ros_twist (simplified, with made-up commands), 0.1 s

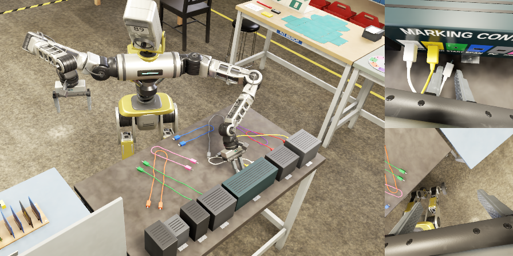R 320 -338 337, 0 0 -100, 0 -100 0, 110. L 480 372 27, 42 29 -86, 37 -92 -13, 24. Base. Camera 1575 -195 1289, -73 21 -65, 22 97 8

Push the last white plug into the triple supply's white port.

right_twist: {linear: {x: 0.000, y: 0.000, z: 0.000}, angular: {x: 0.00, y: 0.00, z: 0.00}}
right_gripper: {position: 0.110}
left_twist: {linear: {x: 0.008, y: 0.009, z: -0.024}, angular: {x: 0.00, y: 0.00, z: 0.00}}
left_gripper: {position: 0.024}
cmd_vel: {linear: {x: 0.000, y: 0.000}, angular: {z: 0.00}}
